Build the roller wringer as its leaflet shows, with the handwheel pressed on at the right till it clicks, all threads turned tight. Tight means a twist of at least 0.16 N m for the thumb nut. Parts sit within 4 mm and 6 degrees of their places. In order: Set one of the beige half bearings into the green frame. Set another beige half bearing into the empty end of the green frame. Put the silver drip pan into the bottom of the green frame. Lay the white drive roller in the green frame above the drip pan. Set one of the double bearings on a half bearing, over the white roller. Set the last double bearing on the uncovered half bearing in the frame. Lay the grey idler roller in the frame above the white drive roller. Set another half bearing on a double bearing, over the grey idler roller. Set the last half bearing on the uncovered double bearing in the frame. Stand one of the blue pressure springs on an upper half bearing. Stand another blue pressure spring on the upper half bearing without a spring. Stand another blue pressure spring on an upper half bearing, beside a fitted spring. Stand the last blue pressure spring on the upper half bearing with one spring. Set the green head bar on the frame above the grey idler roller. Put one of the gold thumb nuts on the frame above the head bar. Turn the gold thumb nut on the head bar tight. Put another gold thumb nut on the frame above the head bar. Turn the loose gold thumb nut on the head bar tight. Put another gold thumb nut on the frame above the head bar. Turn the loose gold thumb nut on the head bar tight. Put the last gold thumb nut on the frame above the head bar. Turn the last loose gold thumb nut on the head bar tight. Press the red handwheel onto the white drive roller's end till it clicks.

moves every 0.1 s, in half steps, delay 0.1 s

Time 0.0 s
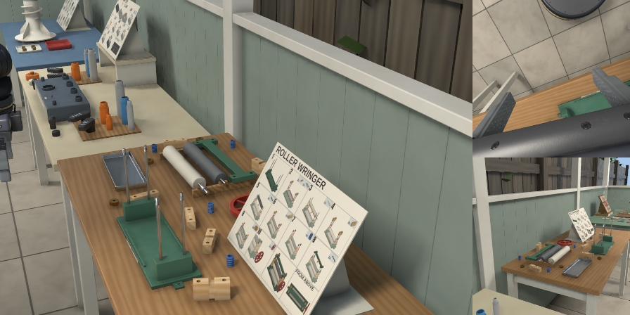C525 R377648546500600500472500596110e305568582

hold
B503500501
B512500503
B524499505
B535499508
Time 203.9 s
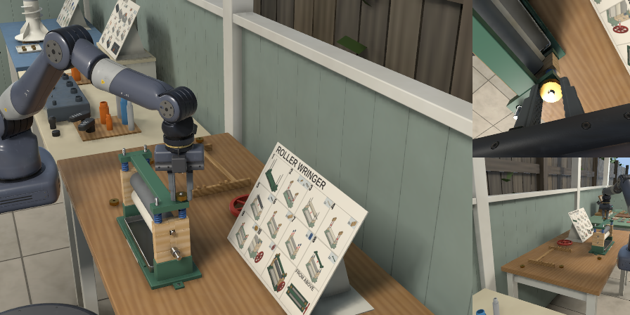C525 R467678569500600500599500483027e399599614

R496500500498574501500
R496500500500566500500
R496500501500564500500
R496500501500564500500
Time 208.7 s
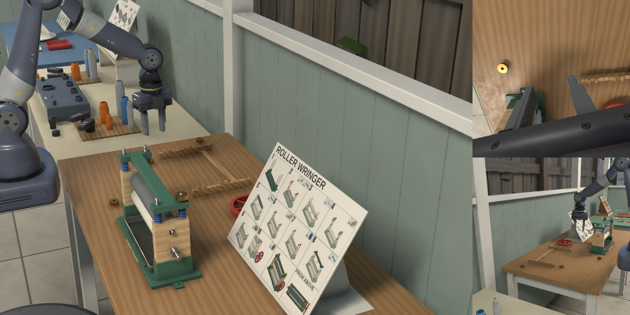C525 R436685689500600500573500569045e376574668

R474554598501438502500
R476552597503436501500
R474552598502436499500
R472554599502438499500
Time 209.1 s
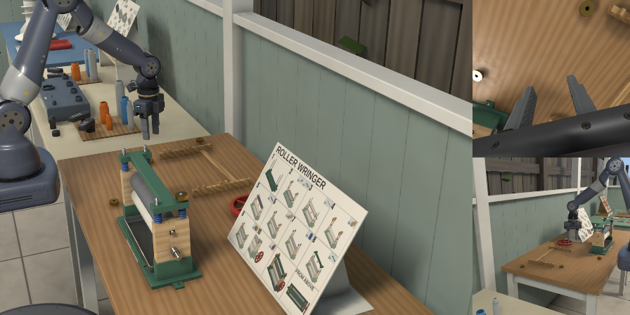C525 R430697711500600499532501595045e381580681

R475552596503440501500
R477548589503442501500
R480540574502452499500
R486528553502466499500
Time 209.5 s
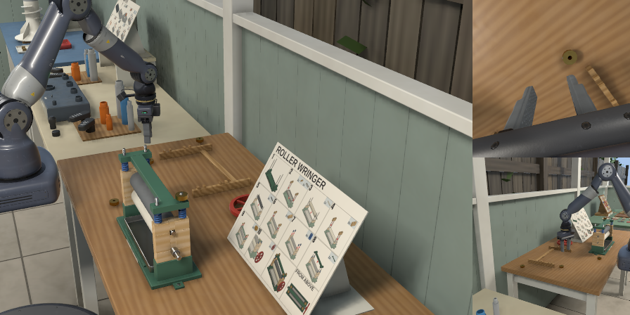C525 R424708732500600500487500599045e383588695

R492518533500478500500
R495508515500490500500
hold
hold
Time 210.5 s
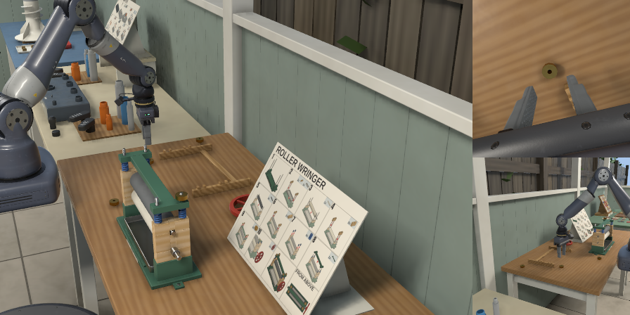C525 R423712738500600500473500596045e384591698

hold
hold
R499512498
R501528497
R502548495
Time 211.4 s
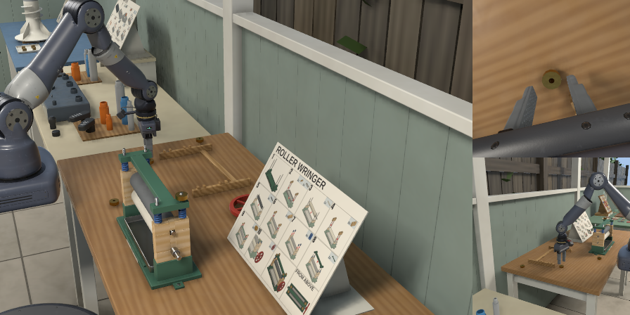C525 R424726738500600499473500596045e390600704

R499528498
R499514498
hold
hold
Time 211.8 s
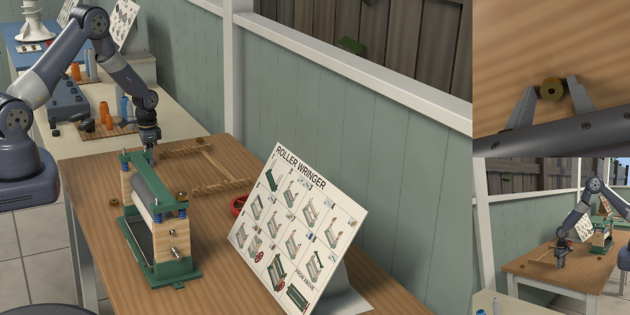C525 R424732738500600500473500596045e392603705

hold
R499498498502500499460
R499498498500500500460
R499498498500500500461
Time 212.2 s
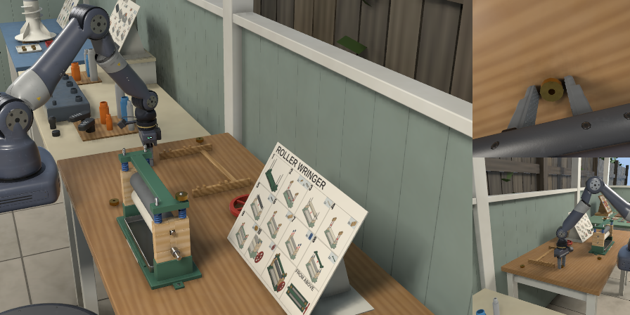C525 R424732737500600500473500596030e392603705

hold
hold
hold
R499490498
R499474496500498500500
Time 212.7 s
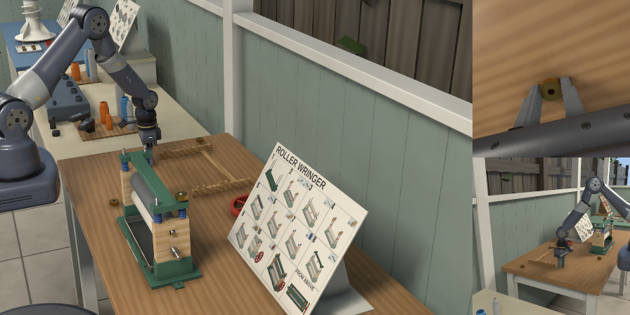C525 R424731738500600500473500596028e391602705

R501454487500490500500
R504434471500478500500
R506428444500462500500
R507432420500444500500
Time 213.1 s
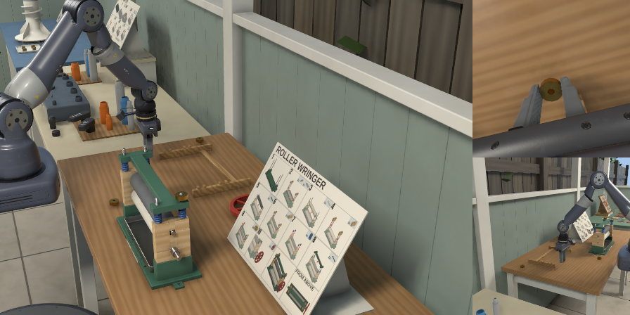C525 R425719731500600500457500590028e388593697

R509436402500432500500
R509440398498426501500
R509440398498424501500
R510440399498426501500
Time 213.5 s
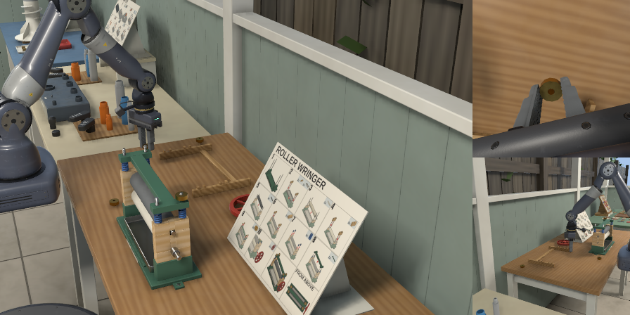C525 R427705709500600501416500555028e383581681

R511440397498426501500
R511442397498426501500
R509442398499428498500
R511440397499426498500
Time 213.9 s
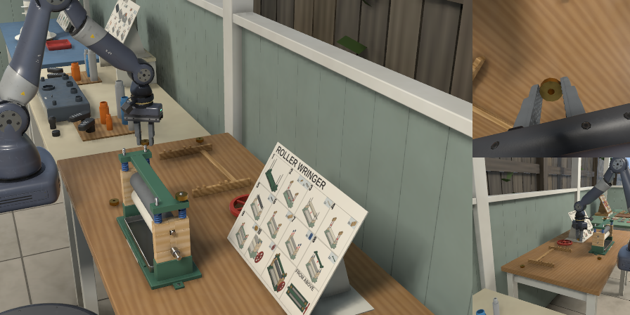C525 R429692687500600501400500502028e375573666

R511440397498426501500
R509442398498426501500
R511440397498424501500
R511440397498424501500
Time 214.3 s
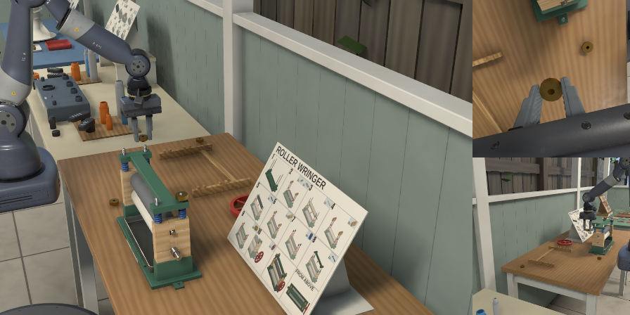C525 R431679665500600501415500447028e366569656

R512446403497432499500
R510452415497440499500
R508460432498450501500
R506474455498466501500
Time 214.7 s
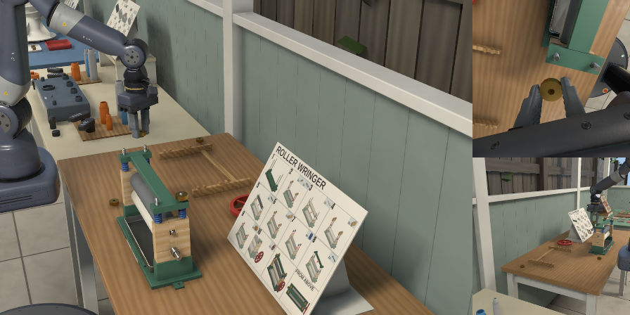C525 R433669646500600500448500415028e361568651

R505484474500482500500
R502492489500492500500
hold
hold
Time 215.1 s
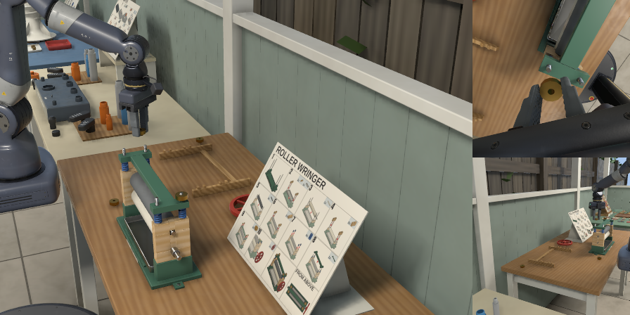C525 R433667643500600500455500411028e361568650

hold
hold
R500500500
R499500503
R499500503
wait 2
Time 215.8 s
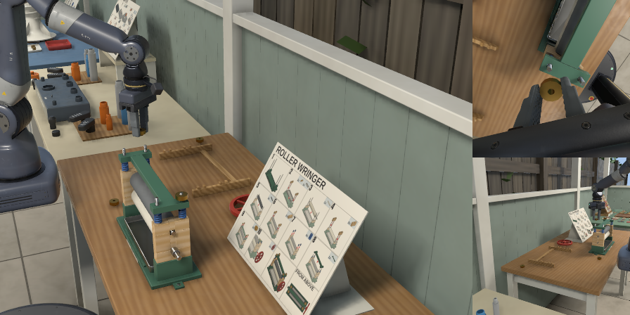C525 R433667643500600500455500411028e361568651

R508512493
R517524489
R515528490
R507524495
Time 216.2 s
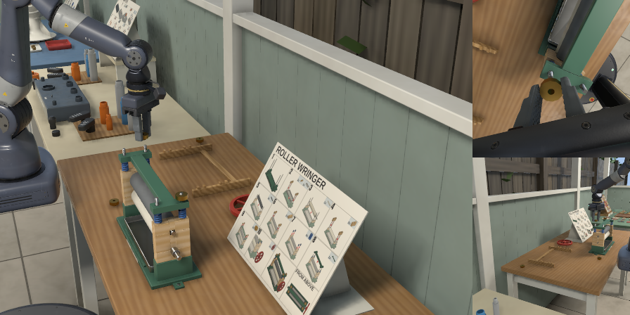C525 R436671642499600500455500411028e365569650

R501520497
R500516500
R500514500
R500514500
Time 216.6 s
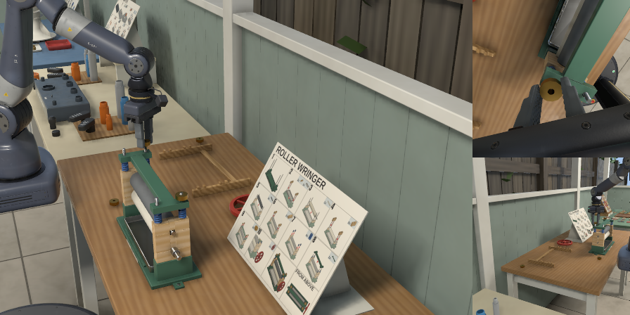C525 R436675642500600500455500411028e368570649

R497514499
R497512499
R500506500
hold
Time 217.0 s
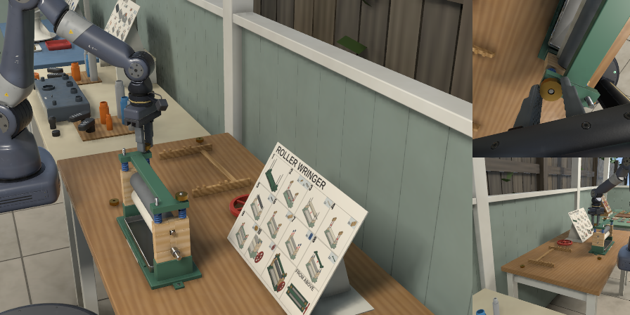C525 R436677642500600500455500411028e369570649

hold
R498504501500546500500
R498504501500590500500
R498504501500606500500
R498504501500608500500
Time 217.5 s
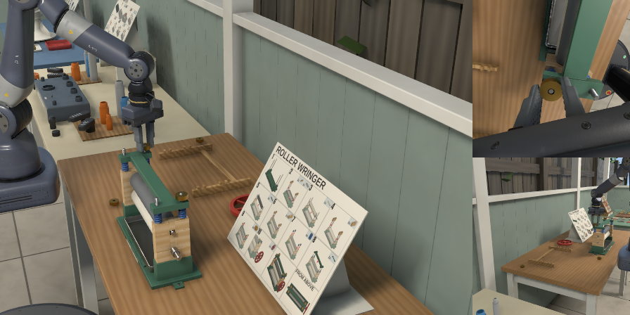C525 R436677642500600500422500437028e369570649

R498504501500610500500
R498504501501610502500
R498504501501610502500
R498504501500608500500
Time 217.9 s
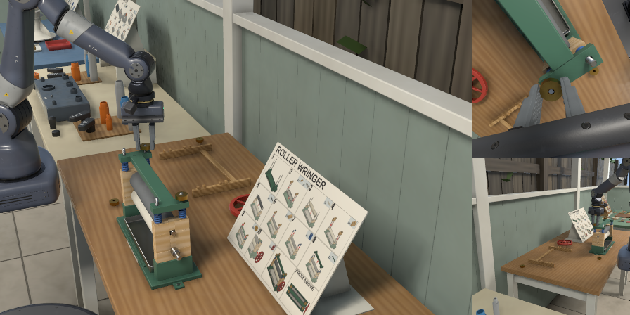C525 R436677642499600500401499515028e369570649

R498504501500608500500
R498504501500610500500
R498504501500610500500
R498504501500608500500
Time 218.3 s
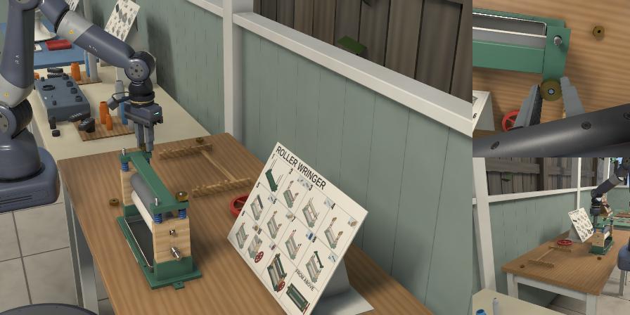C525 R436678642500600500443500582028e369570649

R498502501502610499500
R498502501502608499500
R498502501500610500500
R498502501501610502500
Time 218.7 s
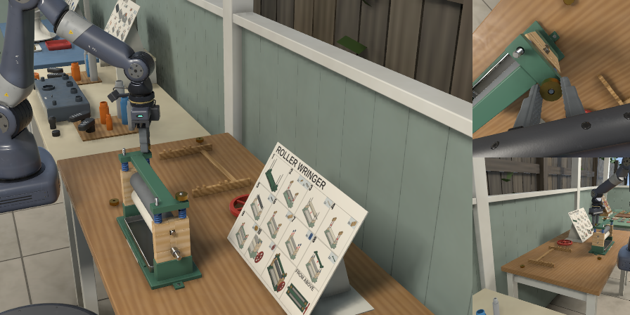C525 R436678641500600500521500598028e369570649

R498502501503610501500
R498502501500610500500
R498502501500610500500
R498502501500608500500
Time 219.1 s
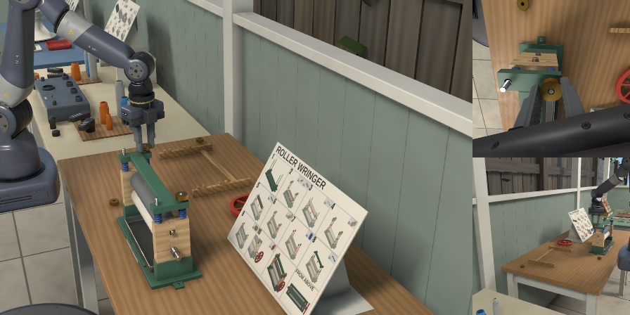C525 R436678641500600500586500550028e369570649

R498502501500608500500
R498502501500610500500
R498502501500610500500
R498502501500608500500
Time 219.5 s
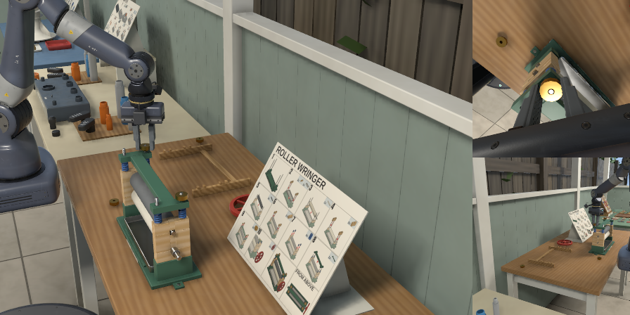C525 R436678641500600500596500471028e369570649

R498502501500610500500
R498502501500610500500
R498502501500608500500
R498502501500602500500
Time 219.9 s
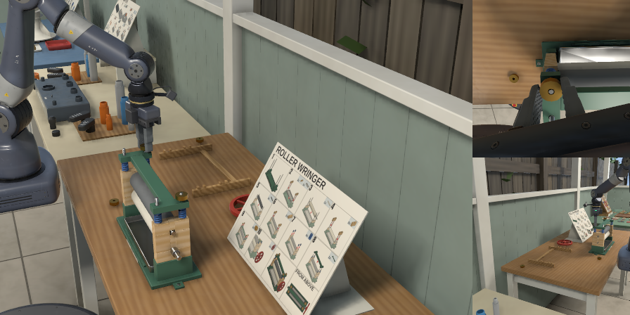C525 R436678641500600500544500410028e369570649

R498502501500564500500
R498502501500524500500
hold
hold
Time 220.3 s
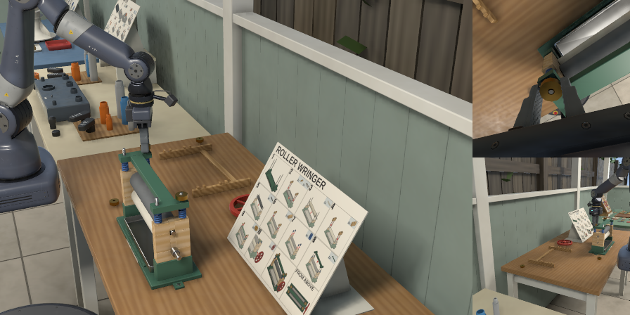C525 R436678641500600500508500400028e369570649

R498502501500500500510
hold
hold
hold
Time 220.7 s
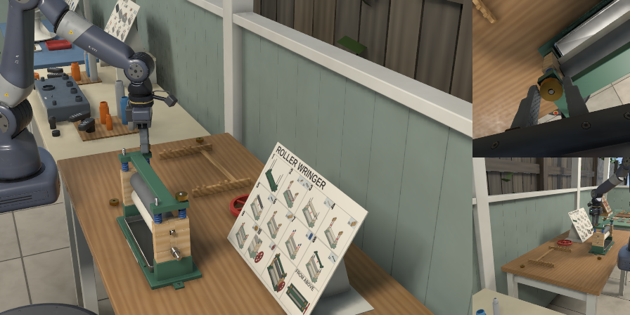C525 R436678642500600500508500400038e369570649

R500498500500494500500
R500498500500454500500
R497500499500412500500
R497500499500394500500
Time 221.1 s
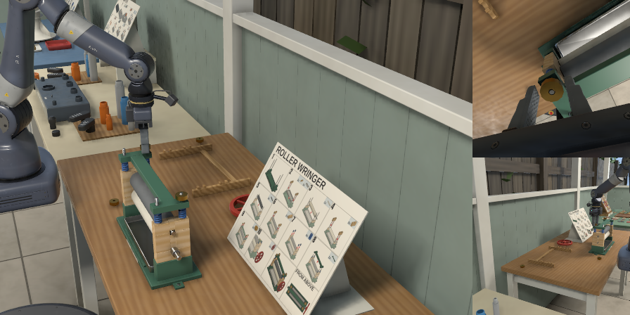C525 R436678642500600500531500405038e369570649

R500498500500388500500
R500498500500388500500
R500500500500390500500
R500500500500390500500
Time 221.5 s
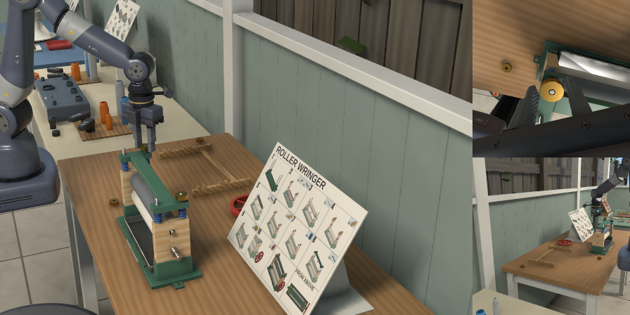C525 R436678642500600500592500460038e369570649

R500500500500390500500
R497498499500390500500
R497498499500390500500
R500500500500390500500
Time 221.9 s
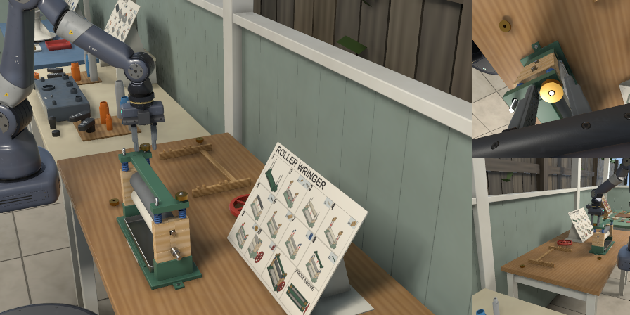C525 R436678642500600500591500542038e368570649

R500500500500390500500
R500500500500390500500
R499500498500388500500
R499500498500390500500
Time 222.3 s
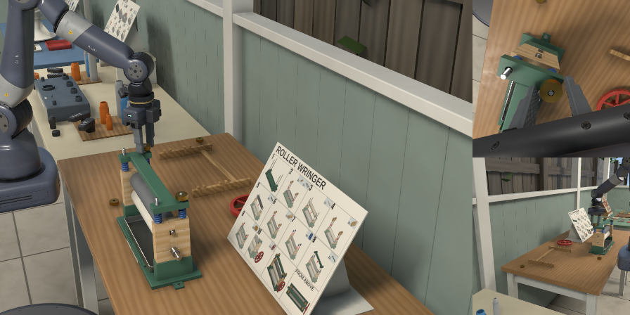C525 R436678642500600500528500596038e369570649

R500498500500390500500
R498498501498390501500
R497500499498390501500
R497500499500390500500
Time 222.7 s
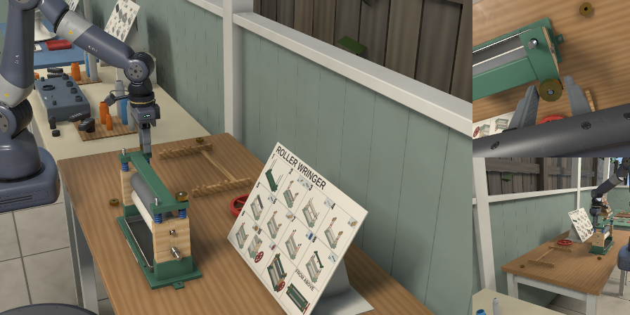C525 R436678642500600500447500585038e369570649

R500500500500388500500
R500498500500388500500
R500498500500390500500
R499500498500388500500
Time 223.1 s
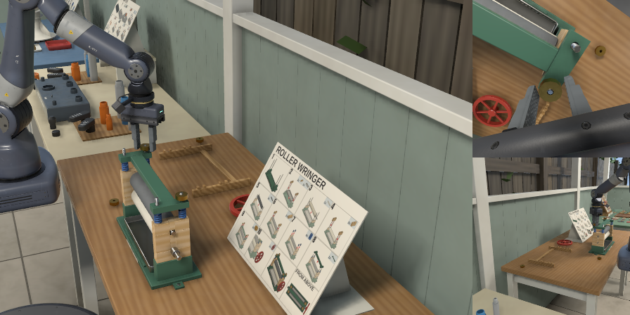C525 R436678642500600500401500517038e369570649

R499500498500390500500
R500500500500390500500
R498498501500396500500
R498498501500438500500
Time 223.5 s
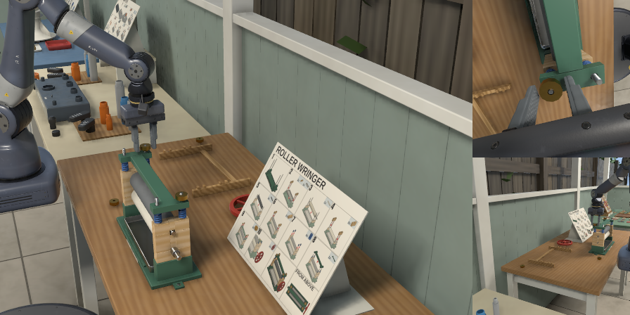C525 R436678642500600500422500437038e369570649

R500500500500480500500
R500500500
hold
R497498499500500500462
